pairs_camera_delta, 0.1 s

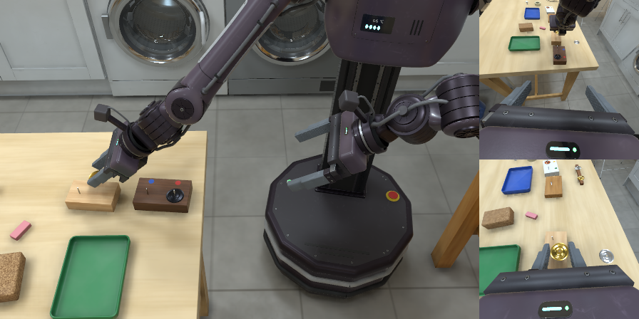R -294 28 967, -72 46 52, 0 -75 66, 37. L 108 -1 845, -78 30 55, 18 -73 65, 110. Camera 812, -1 -67 -75

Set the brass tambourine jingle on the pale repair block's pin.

R: position x=-3 y=+7 z=-2 rotation rx=+0.1 ry=+2.6 rz=+3.6 grip=-5 | L: position x=+0 y=+0 z=+0
